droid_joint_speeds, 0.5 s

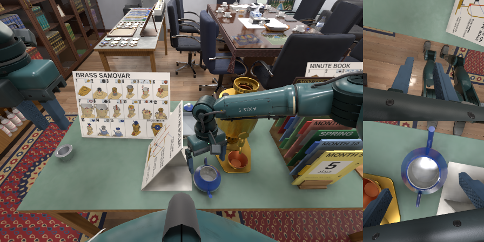R joints 87 21 -112 90 -83 77 45, 409 -87 113, -22 -10 -97, -39 92 -1, 109. L joints 113 66 -88 125 -70 103 -119, 341 258 376, 1 0 -100, 0 -100 0, 32. Torso joints 479. Base. Head 0 45. Camera 111 0 609, 71 0 -70, 0 -100 0

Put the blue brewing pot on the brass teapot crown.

[-0.18, -0.03, -0.09, -0.07, -0.15, -0.16, 0.01, 0.01, 0.00, 0.00, 0.00, 0.00, 0.00, 0.00, 0.00, 0.71, 0.000, 0.000, 0.000, 0.000, 0.00, 0.00]
